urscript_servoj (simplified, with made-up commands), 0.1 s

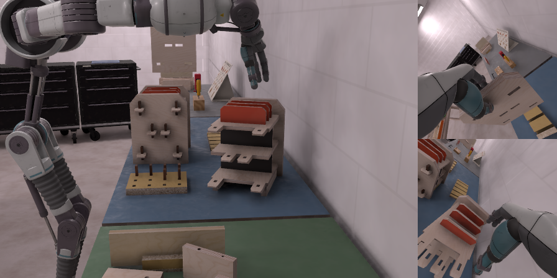R joints 112 60 -98 62 128 -68 -77, 804 -526 386, 20 -4 -98, 37 93 3, 112, tips 21 -8 153, 34 124 155, 9 124 154. L joints 162 48 -136 110 104 -116 126, 536 382 574, -21 0 -98, -1 -100 0, 19, tips 21 -39 153, 34 -78 154, 9 -78 154. Torso joints 542. Base. Camera 549 -1867 565, 7 96 -26, 100 -7 -1
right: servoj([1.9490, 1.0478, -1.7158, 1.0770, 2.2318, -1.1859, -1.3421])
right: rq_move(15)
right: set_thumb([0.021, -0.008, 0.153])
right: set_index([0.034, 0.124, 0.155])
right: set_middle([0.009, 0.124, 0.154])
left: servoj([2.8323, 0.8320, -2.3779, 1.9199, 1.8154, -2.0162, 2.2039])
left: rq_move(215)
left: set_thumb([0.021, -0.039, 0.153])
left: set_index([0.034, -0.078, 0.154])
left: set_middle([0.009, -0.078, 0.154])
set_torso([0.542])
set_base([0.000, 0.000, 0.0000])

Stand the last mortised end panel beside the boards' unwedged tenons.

right: servoj([1.9475, 1.0492, -1.7159, 1.0778, 2.2327, -1.1855, -1.3432])
right: rq_move(16)
right: set_middle([0.009, 0.125, 0.154])
left: servoj([2.8342, 0.8302, -2.3759, 1.9175, 1.8176, -2.0195, 2.2021])
left: rq_move(247)
left: set_thumb([0.023, -0.068, 0.142])
left: set_index([0.032, -0.064, 0.149])
left: set_middle([0.008, -0.064, 0.148])
set_base([0.000, -0.030, 0.0000])
